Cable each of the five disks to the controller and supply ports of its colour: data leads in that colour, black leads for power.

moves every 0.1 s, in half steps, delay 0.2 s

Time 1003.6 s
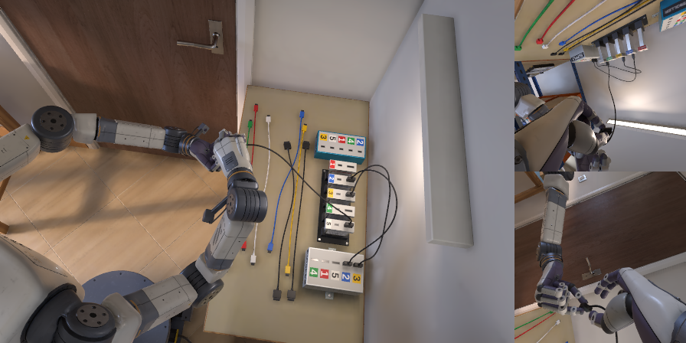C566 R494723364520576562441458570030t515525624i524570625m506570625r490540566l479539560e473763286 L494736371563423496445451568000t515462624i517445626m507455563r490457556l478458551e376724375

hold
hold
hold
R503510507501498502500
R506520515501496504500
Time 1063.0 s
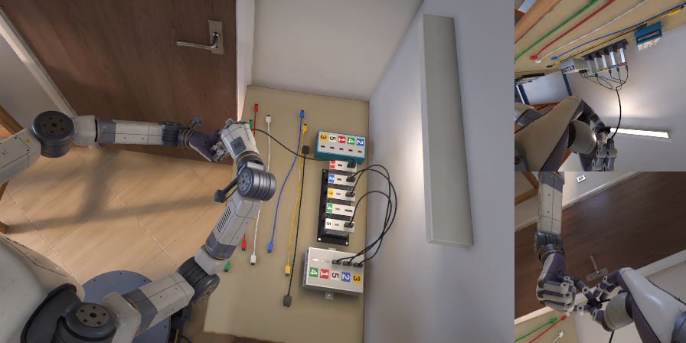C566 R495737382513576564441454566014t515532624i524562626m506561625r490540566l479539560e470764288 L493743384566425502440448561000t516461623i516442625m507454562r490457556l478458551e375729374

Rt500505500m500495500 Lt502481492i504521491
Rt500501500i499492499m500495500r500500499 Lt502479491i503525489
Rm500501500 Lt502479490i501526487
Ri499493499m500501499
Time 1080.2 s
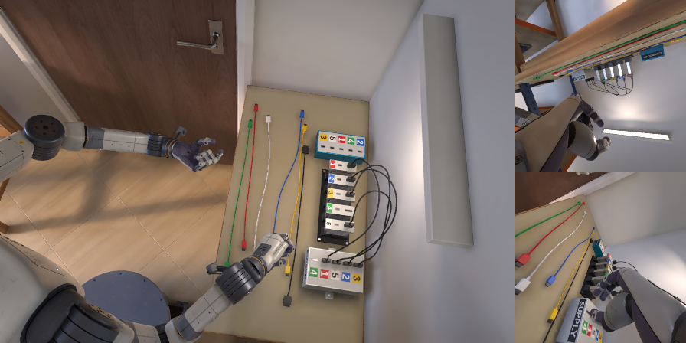C566 R528765306557582497523487596026t515524626i523572627m506560622r490540566l479540559e449782248 L478759383566425502440448561010t515471624i516435625m506456574r490460566l479461559e364738376

Ri494516496m501497476
Rm501499491
Rm500500496
hold
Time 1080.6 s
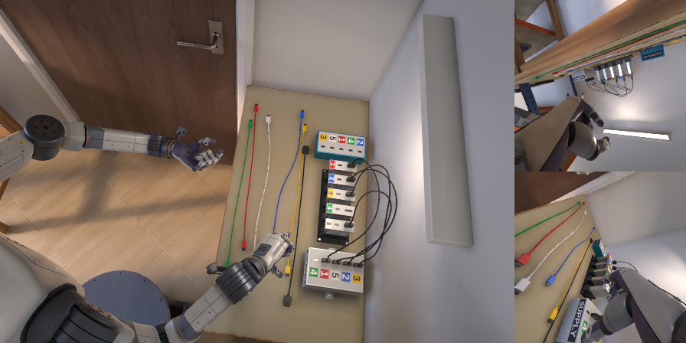C566 R528765306557582497523487596069t515490624i516605624m506543578r490540566l479540559e449782248 L478759383566425502440448561010t515471624i516435625m506456574r490460566l479461559e364738376

R504500499500504500500t501510501i500490501
R511498496497516499500t500511501i500489501
R518498491497528497500t500513500i500487499e511498500
R525496488497540497500t500510496i500487490e513496506
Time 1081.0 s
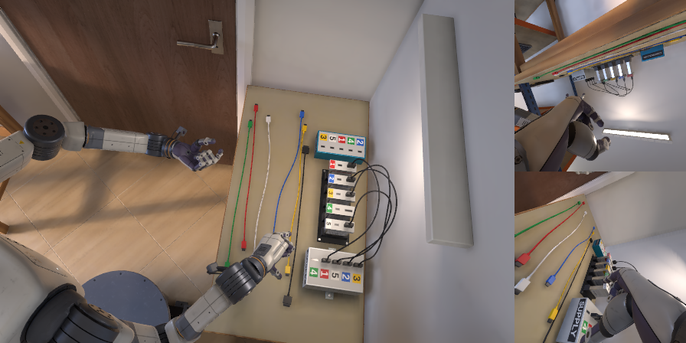C566 R528765306557582496526487596062t515494624i515599625m506543575r490540566l479540559e449782249 L478759383566425502440448561010t515471624i516435625m506456574r490460566l479461559e364738376

R532496483497548497500t500511489i501485482e512496525
R536496482497556497500t501512484i501489485e522494528
R538498481496560495500t501510486i500497492e525494531
R539498478496562495500i500497499
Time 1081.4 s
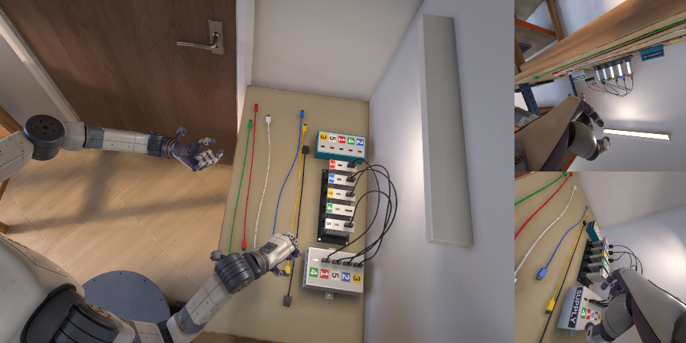C566 R534765302555581477552489585037t515509617i516579612m506543575r490540566l479540559e452781252 L478759383566425502440448561010t515471624i516435625m506456574r490460566l479461559e364738376

R536502475497562499500t500503497i500498500
R531504475500562500500i501497499
R526508473503562501500t500506499i501493498m501500497r500501498l500500499e519486548
R522514468505562502500t500501500i500499500m500500499r500501500l500500501e528484528
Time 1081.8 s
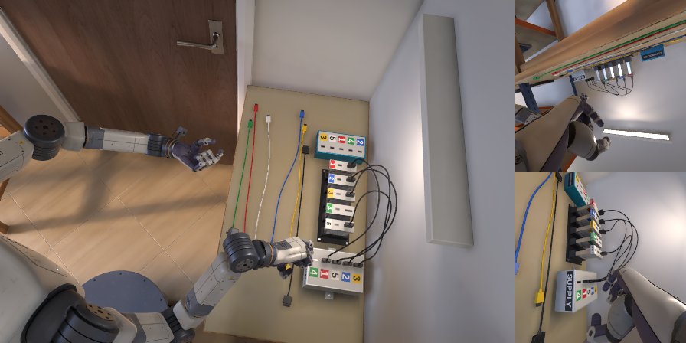C566 R540765296541579455582489556027t516518607i516575608m506543575r490540566l479540559e456779262 L478759383566425502440448561010t515471624i516435625m506456574r490460566l479461559e364738376

R511522463510560505500i500502501e522486519
R497534460518556508500r500500501
R480550459526550511500
R466562457532544511500
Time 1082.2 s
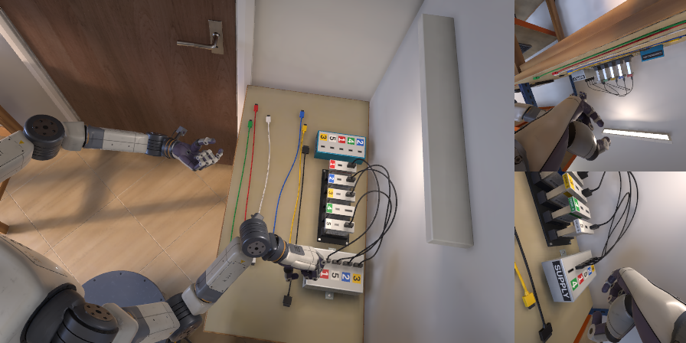C566 R543768289518583447598489516024t516519606i517574608m506543574r490541566l478539560e459777268 L478759383566425502440448561010t515471624i516435625m506456574r490460566l479461559e364738376

R463572459530536512500
R468574467525526510500
R479570478517518506500
R489558489510510503500
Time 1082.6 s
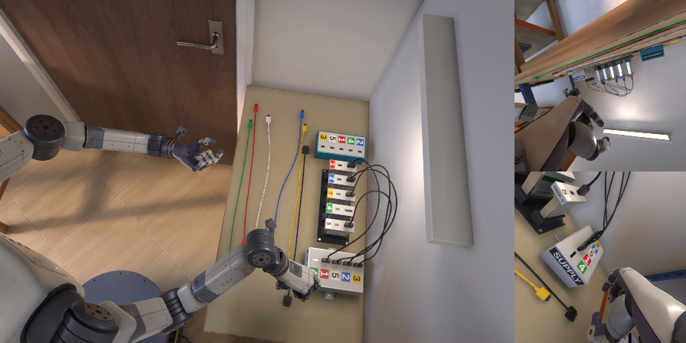C566 R536782282497593463599497486025t516519606i517575608m506543574r490541566l478539560e450780269 L478759383566425502440448561010t515471624i516435625m506456574r490460566l479461559e364738376

R494540496
R497520499
hold
hold
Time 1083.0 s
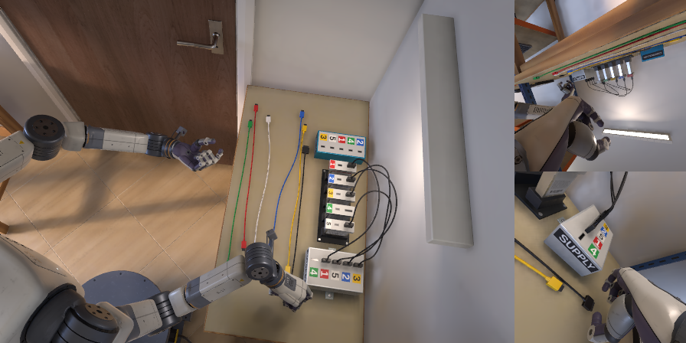C566 R533792280493595470598500479025t516519606i517575608m506543574r490541566l478539560e445781268 L478759383566425502440448561010t515471624i516435625m506456574r490460566l479461559e364738376

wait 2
R502510499e503502486
R504524499e504504473
R503534497e504506462
R501536497502498499500e505506457
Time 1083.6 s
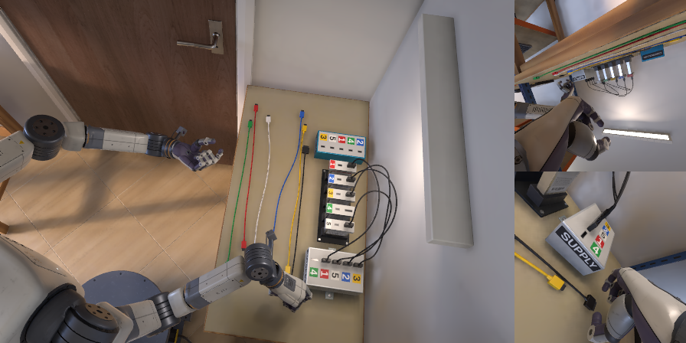C566 R533793280494595469598500480025t516519606i517575608m506543574r490541566l478539560e445782265 L478759384566425502440448561010t515471624i516435625m506456574r490460566l479461559e364738376

R501530497e504504462
R500524500e506502472
R500516500500500500500e508500477
R500512500e509498479
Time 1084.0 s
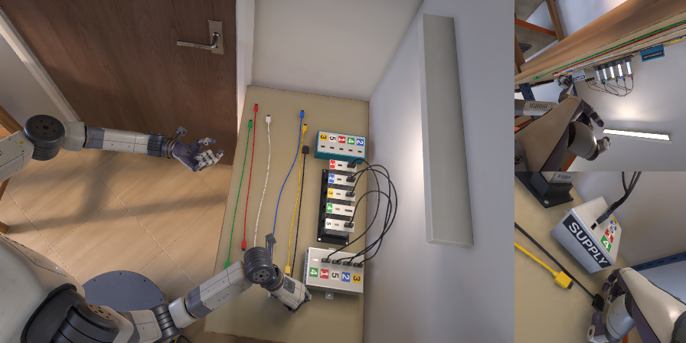C566 R534800280494595470598500480025t516519606i517575608m506543574r490541566l478539560e446783258 L478759383566425502440448561010t515471624i516435625m506456574r490460566l479461559e364738376

R500510500e510498481
Ri500500501e508498482
hold
Rt500505500i500496501
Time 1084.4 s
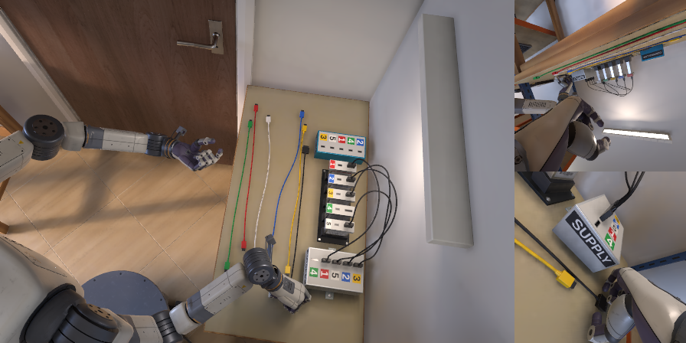C566 R534801279495595470598499480025t516519606i517575607m506543574r490541566l478539560e448782254 L478759383566425502440448561010t515471624i516435625m506456574r490460566l479461559e364738376

Rt501505500
Ri501496501
Ri501496501
Ri500496501
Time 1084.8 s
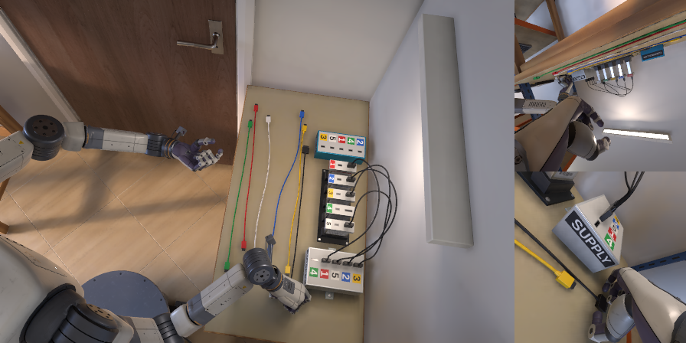C566 R534801279495595470598499480021t516522606i517573607m506543574r490541566l478539560e448782254 L478759383566425502440448561010t515471624i516435625m506456574r490460566l479461559e364738376

Rt500496500
Ri500495500
hold
Ri500498500
Rt500506499i501495499m500500499r500500499l501500499
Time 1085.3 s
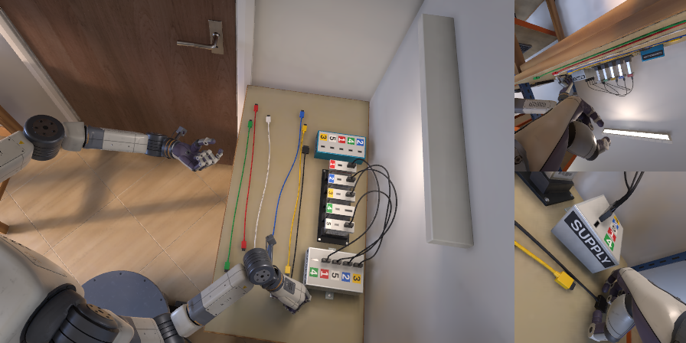C566 R535801279495595470598499480022t517520606i517572607m506543574r490541566l478539560e448782254 L478759383566425502440448561010t515471624i516435625m506456574r490460566l479461559e364738376

Rt501513497i502489496m501500497r500500497l501500497
Rt502518495i503484494
R498504501t502515496i502487495m500500497r500500497l501500497
R500498500t502513497i502489497m500500497r500500497l500500498e509498490
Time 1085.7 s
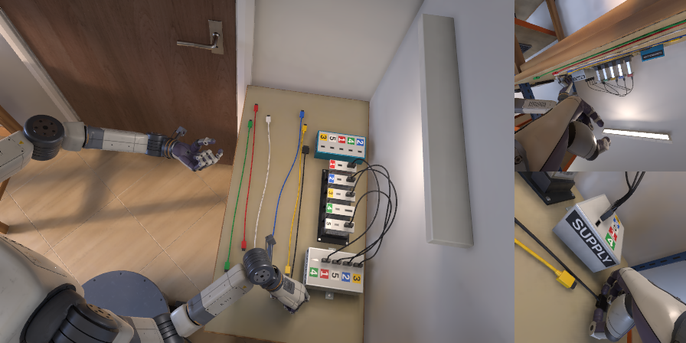C566 R534802280494595470598499480011t516528604i518564604m506543571r490541564l479540558e448782254 L478759383566425502440448561010t515471624i516435625m506456574r490460566l479461559e364738376

R500492500t502513496m500500497l500500498e514496486
R502488499t502514494i502486494m500500497r500500497l500500498
R500482500i502486494m500500497l500501498
R500480500t501509496i502490496m500500497r500500497l500501498
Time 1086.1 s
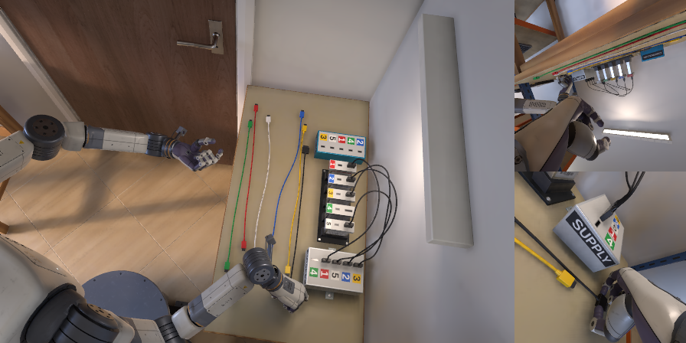C566 R534800279494595470598500480009t517529606i518564607m506543568r490540561l479540555e450782252 L478759383566425502440448561010t515471624i516435625m506456574r490460566l479461559e364738376

R500484500t500506497i501493497m500500497l500501498
Rr500501498l500501498
R500498500m500501498l500501498
Rr499501499
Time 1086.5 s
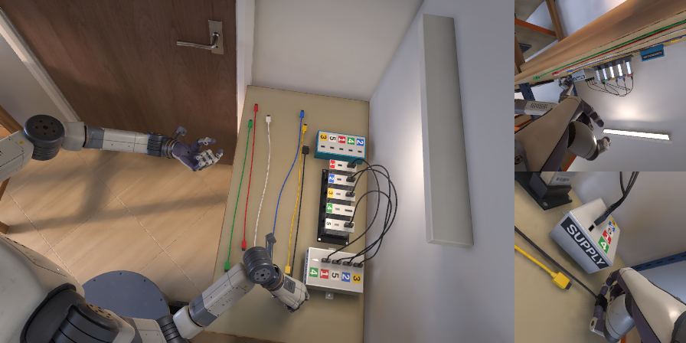C566 R534797279494595470598500480009t517529606i518564607m506543564r491541558l478541552e451781252 L478759383566425502440448561010t515471624i516435625m506456574r490460566l479461559e364738376

hold
Rm500501499r499501499
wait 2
R498482505503500501500 L497500497493502498500
R495464515505498502500 L495502491481502496500
R489454537510496505500 L492504486470504495500
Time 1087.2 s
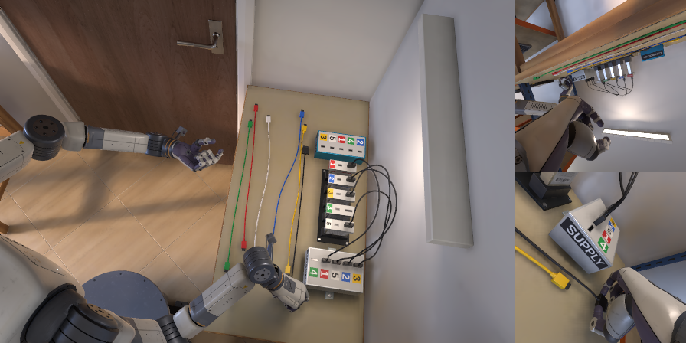C566 R534797279494595470598500480010t517529606i518564607m506545562r490542556l478542551e451781253 L478759383566425502440449561010t515471624i516435625m506456574r490460566l479461559e364738376

R481458561516494507500 L491504482461504494500
R474470581521492509500 L490504480457504493500e488522492
R470484589525492510500 L491508476454504497500e486522492
R468498594528490511500 L493508471452504497500e486526491
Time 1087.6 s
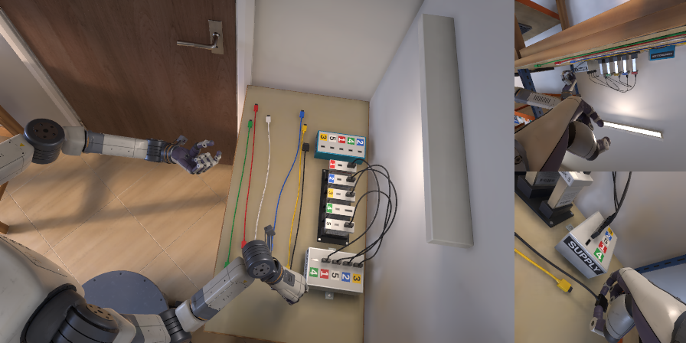C566 R531789289492597478599505484010t517529606i518564607m506545562r490542556l478542551e453780261 L477760381564425517440465572010t515471624i516435625m506456574r490460566l479461559e362742374

R468504594527490509500 L496510467452504497500e486528486
R466510595528490511500 L498512462451504500500
R468512594528490511500e479496540 L502512461451504502500
R468510594528490513500e498496518 L504514455452504504500
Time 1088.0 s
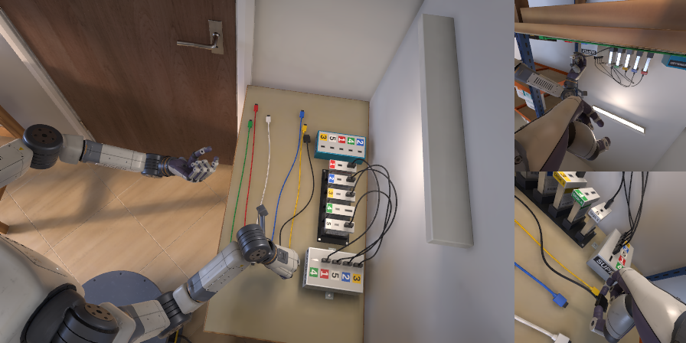C566 R525788308486599495599513492010t517529606i518564607m506545562r490542556l478542551e449780271 L475762376564434539442492581010t515471624i516435625m506456574r490460566l479461559e359748372

R466506590527490513500t499507497i502491496r500501499e520496496 L507516452453504505500
R466500588527490515500t499509496i502490495e534492487 L510520449454504507500
R466496588527490520500t500511495i502488494e540490487 L513520446454504509500
R465490587528490521500t501512494i502487493e544486492 L517522444456506513500
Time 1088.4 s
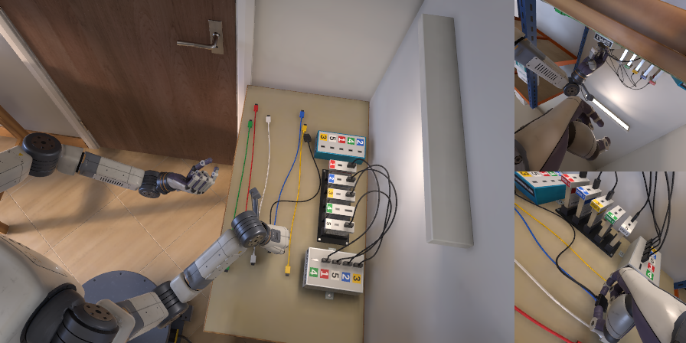C566 R518790328477597512597523502010t517529606i518564607m506545562r490543556l478542551e452779273 L476766368567453557444518581010t515471624i516435625m506456574r490460566l479461559e356754368

R464486583527490524500t501514493i503485492e545484495 L521524444456506513500
R461480577525488527500t501515493i503484491e545482500 L527524449456506515500
R462472573526488528500e533482517 L533524453458506514500
R465468565524488529500e526482522 L543524468462506513500
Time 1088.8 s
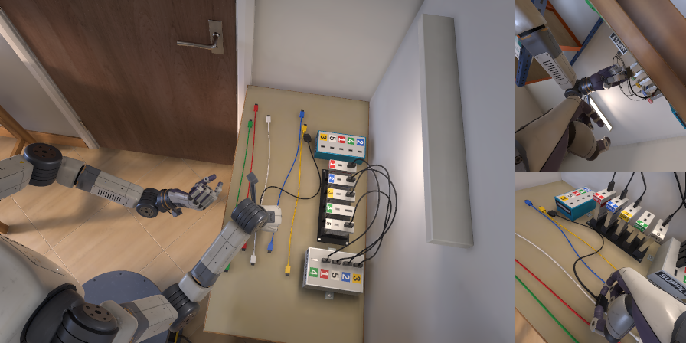C566 R510788346462588527592535515010t516529606i518564607m506545562r490543556l478542551e460775272 L480772357572479566444538574010t515471624i516435625m506456574r490460566l479461559e357759362

R469466557522490528500e519484527 L550522485466504511500
R475470542516492524500e512486525 L549514505477502507500
R482478526511494517500t501514493i503485492 L538508515489502504500
R490488513505496509500t501509496i502489495 L521502515
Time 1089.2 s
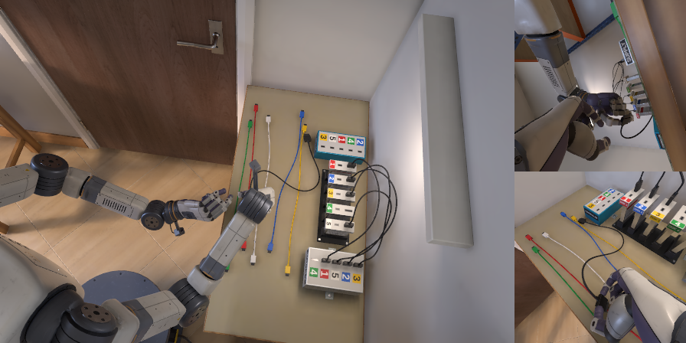C566 R502781359444574536583549528010t516529606i518564607m506545562r490543556l478542551e464772277 L489777351575502566443550564010t515471624i516435625m506456574r490460566l479461559e364760357

R496496506501498504500t500506497i501492496
hold
hold
hold
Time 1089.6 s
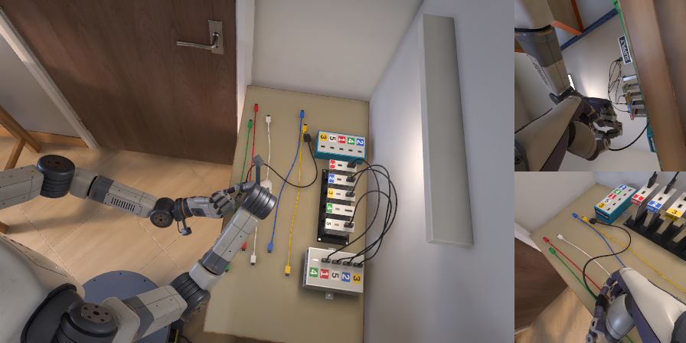C566 R500778362438570537579553532010t516529606i518564607m506545562r490543556l478542551e464772279 L493778354576504565442551564010t515471624i516435625m506456574r490460566l479461559e366759357

L508502503497496499500t500497499i500503499
L516502507497492497500t501489497i501511497m500500498r500500498l500500499
L524502512499492496500t500496499i500504499m499500500r499500500l499500500
L525502516499492498500t501489497i501510497m500500498r500500498l500500498
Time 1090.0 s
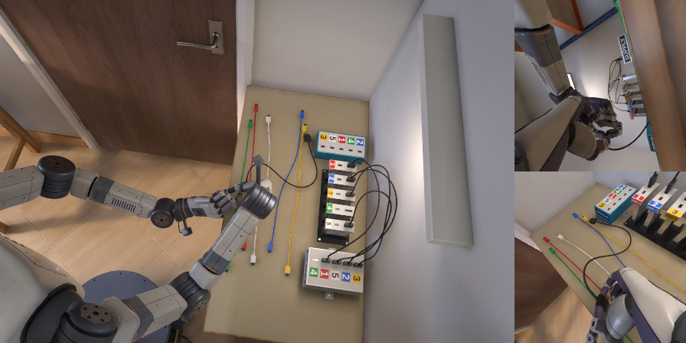C566 R500778362439570537579553532010t516529606i518564607m506545562r490543556l478542551e464772279 L494778354574505567441553561005t515468623i516439624m507456574r490460566l479461559e368759355

L521502515t500506502i499494502m500500501r500500501l500500501
L515502511t500498500i500502500m500500499r500500499l501500500
R499500498t500507497i502490495 Lt500501500i500500501m500500499l500500499
Rt500506498i502492496 Lt499503501i499497501m500500501r500500501l500500501
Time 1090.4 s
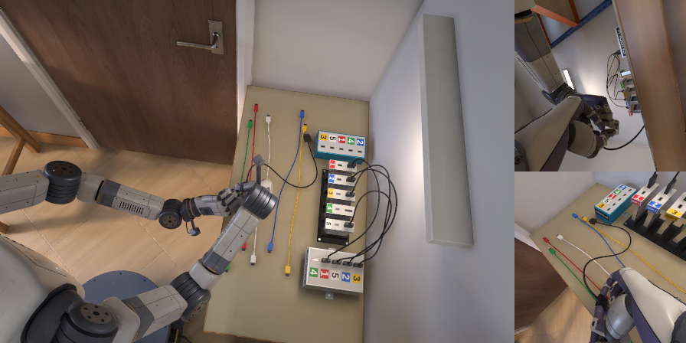C566 R500779362438570537579553532010t516529606i518564607m506545562r490543556l478542551e464772279 L499778357572504569440554559002t515465623i516441624m506456573r490460565l479461559e372758352

Lt499505502i499494502
Lt500497500i500504499m500500501r500500501l501500501
Lt501486496i502514495m500500497r500500497l501499498
Lt500495500i501505500m500500501r500500501l501500500
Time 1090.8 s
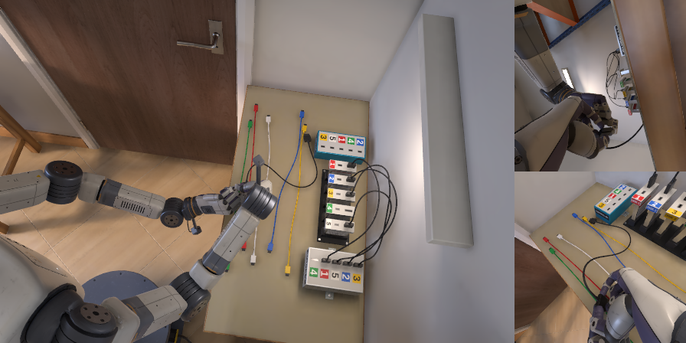C566 R500779361439570537579553532010t516529606i518564607m506545562r490543556l478542551e464772279 L499778358572504569440553559005t515467624i515439626m506456574r490460566l479461560e373758352

Lt500501500i500499500m500500501r500500501
L500500500t501492497i502509496m499500500r500499500l500500499
Lt502481492i503519491m500500497r500500497l500500497
Lt503477490i504523489
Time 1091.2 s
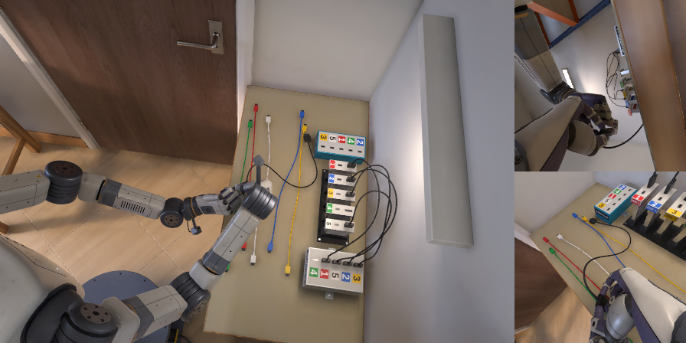C566 R500779361438570537579553532010t516529606i519564607m506545562r490543556l478542551e464772279 L499778357572504569440553559000t515464623i516443624m506456574r490460566l479461559e373758352

Li504522490m500500497r500500497l501500497
Lm500500497r500500497
Lm500500497l501499498
Lm500500497r500500497l500500498
